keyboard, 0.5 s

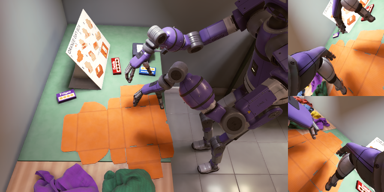R 26 781 777, 11 99 -9, -91 7 -40, 96, tips 15 -12 123, 21 106 124, 4 106 125, -13 107 122. L 70 782 605, -1 96 -27, 96 -7 -28, 96, tips 15 12 123, 21 -106 124, 4 -106 125, -13 -107 122. Base. Camera 1773, 5 77 64, 100 -6 0

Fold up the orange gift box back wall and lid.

R> d1 f91 w1 L> f91
